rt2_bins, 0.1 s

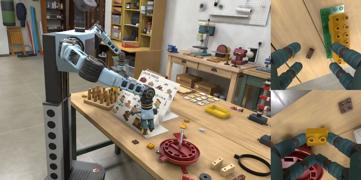R 529 -295 906, 11 3 -99, -27 96 -1, 25, tips 18 -19 130, 19 22 131, -19 5 125, -19 -5 125. L 222 587 910, 0 0 -100, -95 -32 0, 46, tips 19 31 131, 19 -31 131, -19 -31 131, -19 31 131. Base. Camera 544 -1370 1501, -9 94 -33, 99 12 7

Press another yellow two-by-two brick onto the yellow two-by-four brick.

0 120 143 146 127 132 137 232 128 128 128 128 128 128 128 128 128 128 128 128 137 140 126 127 128 117 147 128 128 128 128 128 128 128 128 128 128 128 128 128 128 128
